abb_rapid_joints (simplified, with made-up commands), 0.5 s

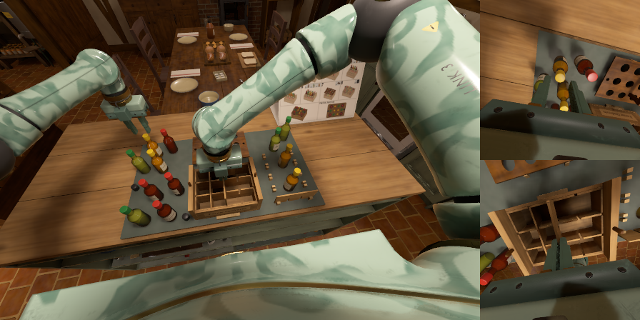R joints 111 4 -123 107 116 -65 113, 359 2 141, 2 0 -100, 0 -100 0, 3. L joints 81 32 -76 62 114 -112 65, 581 272 165, -1 1 -100, 0 -100 -1, 34. Torso joints 427. Base. Camera 109 -12 574, 57 -9 -82, -16 -99 0
T_ROB_R: MoveAbsJ [110.9,4.3,-122.8,107.0,116.2,-65.4,113.3], v10, fine, tool0;
T_ROB_R: g_MoveTo 2.7;
T_ROB_L: MoveAbsJ [81.1,32.0,-76.4,61.8,113.8,-111.9,64.9], v10, fine, tool0;
T_ROB_L: g_MoveTo 34.0;
Set_torso [427.1];
Set_base [0.0,0.0,0.0];

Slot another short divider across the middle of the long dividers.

T_ROB_R: MoveAbsJ [110.0,4.2,-123.0,106.2,116.1,-65.3,112.6], v10, fine, tool0;
T_ROB_R: g_MoveTo 0.0;
T_ROB_L: MoveAbsJ [81.1,31.8,-76.4,61.4,113.8,-111.9,64.7], v10, fine, tool0;
Set_base [0.0,-0.2,0.0];
